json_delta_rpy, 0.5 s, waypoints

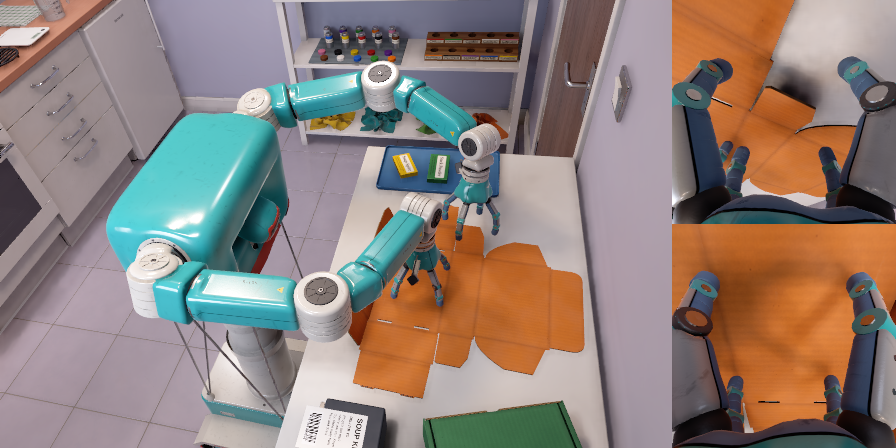R 498 -10 25, 1 -1 -100, -68 73 -1, 126, tips 0 -72 123, 71 0 124, 0 72 124, -73 0 123. L 592 163 50, -1 -20 -98, 33 92 -20, 111, tips 0 63 123, 61 0 123, 0 -61 123, -62 0 123. Base. Camera 592 -751 973, -25 66 -71, 96 24 -11

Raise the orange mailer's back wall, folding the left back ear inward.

{"right": {"position": {"x": -16.5, "y": -0.7, "z": -28.1}, "rotation": {"roll": 0.0, "pitch": 0.2, "yaw": 0.0}, "thumb": {"thumb_x": 0.0, "thumb_y": -0.2, "thumb_z": -0.1}, "index": {"index_x": 1.9, "index_y": 0.0, "index_z": -1.0}, "middle": {"middle_x": 0.0, "middle_y": 0.6, "middle_z": 0.0}, "ring": {"ring_x": -0.3, "ring_y": 0.0, "ring_z": -0.1}}, "left": {"position": {"x": -1.0, "y": 0.6, "z": -1.3}, "rotation": {"roll": -2.1, "pitch": -2.3, "yaw": -10.3}, "grip": 0.76, "thumb": {"thumb_x": 0.0, "thumb_y": -10.3, "thumb_z": 0.0}, "index": {"index_x": -8.4, "index_y": 0.0, "index_z": -0.2}, "middle": {"middle_x": 0.0, "middle_y": 7.9, "middle_z": -0.3}, "ring": {"ring_x": 7.9, "ring_y": 0.0, "ring_z": -0.2}}, "base": {"forward": -0.2, "left": 0.0, "turn_left": 0.0}}
